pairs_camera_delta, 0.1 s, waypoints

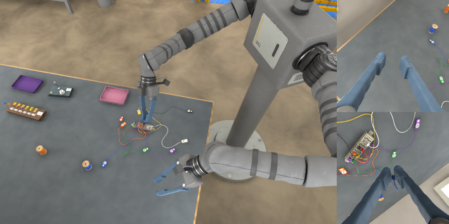R -96 27 1031, -7 90 42, 68 35 -64, 6. L -30 260 816, -73 51 46, -22 -81 54, 30. Camera 1016, -2 -55 -84

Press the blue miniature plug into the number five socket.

R: position x=+0 y=-8 z=+32 rotation rx=+6.2 ry=-16.4 rz=-8.1 grip=-2 | L: position x=+0 y=+0 z=+0 rotation rx=-0.2 ry=+0.1 rz=+0.0
